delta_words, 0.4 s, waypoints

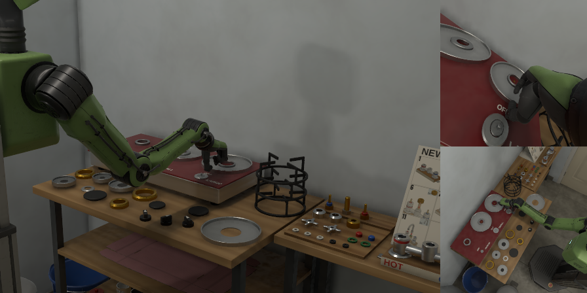R -5 665 1864, 10 98 18, 53 -20 82, 10, tips 18 29 107, 18 64 108, 6 44 74, -10 40 66. Base. Camera 1559, 1 30 95, 100 -2 0

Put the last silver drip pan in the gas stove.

R left 1 up 10 near 82 cw 6 close 1t500501500i500500500m500500500r500501500
